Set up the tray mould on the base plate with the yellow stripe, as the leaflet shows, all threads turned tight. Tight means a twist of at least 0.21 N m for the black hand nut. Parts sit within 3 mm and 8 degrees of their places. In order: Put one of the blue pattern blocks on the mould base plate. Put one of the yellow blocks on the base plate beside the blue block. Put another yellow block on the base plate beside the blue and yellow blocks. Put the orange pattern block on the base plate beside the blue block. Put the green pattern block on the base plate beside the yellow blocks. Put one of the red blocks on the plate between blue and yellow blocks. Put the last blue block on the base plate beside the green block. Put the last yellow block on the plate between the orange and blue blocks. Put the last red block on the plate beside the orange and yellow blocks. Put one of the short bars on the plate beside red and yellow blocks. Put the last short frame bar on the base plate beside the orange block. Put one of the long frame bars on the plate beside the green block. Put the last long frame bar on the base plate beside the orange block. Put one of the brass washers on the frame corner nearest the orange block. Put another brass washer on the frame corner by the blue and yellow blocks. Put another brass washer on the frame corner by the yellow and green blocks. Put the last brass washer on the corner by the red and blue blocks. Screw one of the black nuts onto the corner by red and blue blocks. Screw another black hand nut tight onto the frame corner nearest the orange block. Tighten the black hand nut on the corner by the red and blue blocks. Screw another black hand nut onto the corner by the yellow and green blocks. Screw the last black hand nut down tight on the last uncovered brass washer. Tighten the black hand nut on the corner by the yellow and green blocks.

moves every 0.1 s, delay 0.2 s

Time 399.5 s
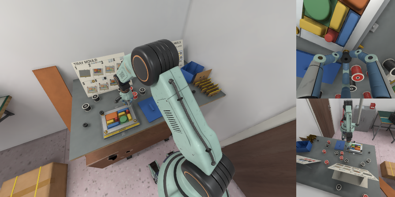C553 R460657361500600500468500595022t500482646i517509646m483511647e502538309 E475552

R500499500500510500500i468488479
R500499500500510500500
R501499500500509500500
R501499500500509500500
R501499500500510500500
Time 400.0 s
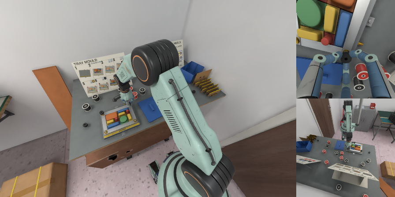C553 R460657361500600500486500599022t500482646i518508646m483511647e502538309 E475552

R501499500500510500500t500523487i467490479m527477478
R500499500500510500500
R500499500500510500500
R501499500500510500500
R501499500500510500500
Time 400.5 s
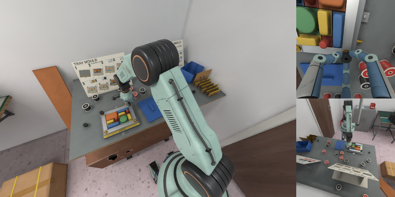C553 R460657361500600500503500600022t500482646i518508646m484512647e502538309 E475552

R501499500500510500500i466491479
R501499500500510500500
R500500500500498500500
Rt501523487i465492478m526476479
hold
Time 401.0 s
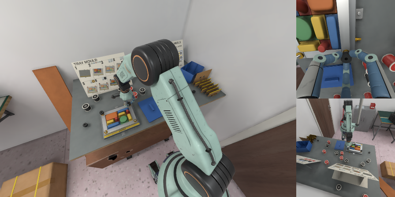C553 R460657361500600500520500598022t500483646i518508646m484512647e502538309 E475552

hold
hold
R501500500500507500500
R501500500500513500500
R501500500500515500500
R501500500500515500500
